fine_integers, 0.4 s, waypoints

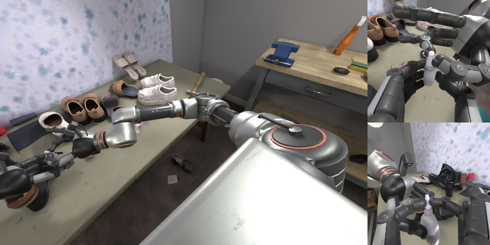R 564 121 212, 42 91 -2, 91 -42 1, 3, tips 0 -13 129, 23 79 145, 0 8 131, -23 78 145. L 554 118 159, 34 -80 -49, -88 -46 13, 16, tips 0 19 144, 23 -12 146, 0 -14 146, -23 -14 146. Base. Camera 110 -52 598, 51 -45 -73, -66 -76 0
56399,12137,21180,-15379,-9859,-15167,321,0,-1304,12861,2303,7868,14496,0,787,13053,-2303,7827,14490,55410,11836,15893,19880,-11098,10617,1577,0,1914,14410,2303,-1227,14615,0,-1433,14640,-2303,-1400,14596,0,0,0

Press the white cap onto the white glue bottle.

56347,11964,20196,-15384,-9855,-15162,0,0,-411,12371,2303,7823,14516,0,-726,12068,-2303,7849,14479,55376,11816,15934,19880,-11104,10618,80,0,-364,13390,2303,-19,14106,0,-50,14063,-2303,-26,14017,-2,6,0
